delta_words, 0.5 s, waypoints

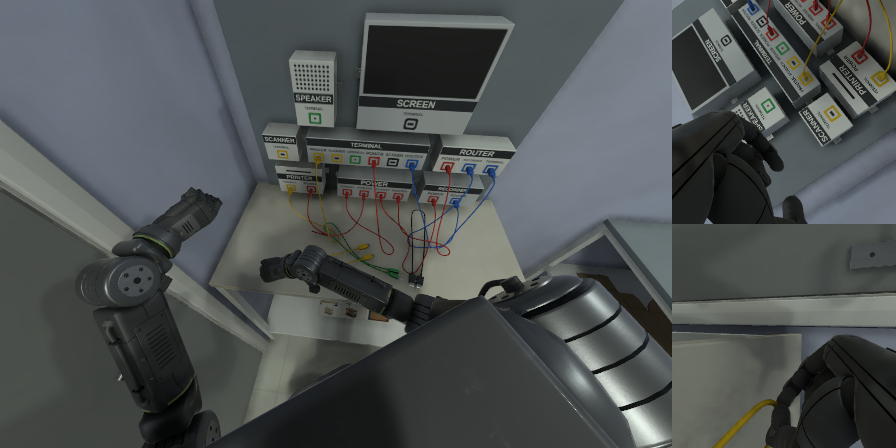R -190 627 311, -26 77 59, -92 0 -40, 0, tips 14 34 92, 16 44 92, 6 38 53, -9 36 47, -18 35 43. L -294 338 325, -46 18 87, -88 0 -47, 14, tips 14 -21 90, 14 -58 91, 5 -37 62, -8 -34 55, -18 -33 50. Base. Head -25 52. Camera 1517, 0 79 61, 100 0 0

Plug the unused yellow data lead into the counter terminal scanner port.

R left 47 down 26 near 27 tipaway 0 open 1t501507496i501493496m500500500r500500500l500500500 L right 0 tipaway 0 open 1t500500500i500500500m500500500r500499499l500500500 B500500500
